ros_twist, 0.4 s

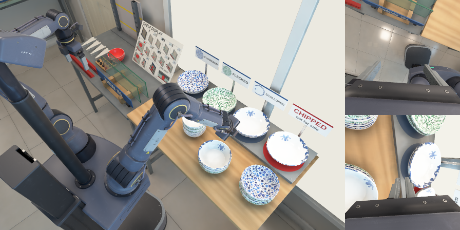R 527 -437 129, 49 -13 -86, 83 -23 51, 12. L 329 307 383, 0 0 -100, 0 -100 0, 110. Base. Camera -150 -604 1084, 50 38 -78, 56 -83 -5

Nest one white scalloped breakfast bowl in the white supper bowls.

right_twist: {linear: {x: -0.230, y: 0.075, z: 0.020}, angular: {x: 0.08, y: 0.35, z: 0.00}}
right_gripper: {position: 0.012}
left_twist: {linear: {x: -0.001, y: 0.000, z: 0.000}, angular: {x: 0.00, y: 0.00, z: 0.00}}
left_gripper: {position: 0.110}
cmd_vel: {linear: {x: 0.000, y: 0.000}, angular: {z: 0.000}}
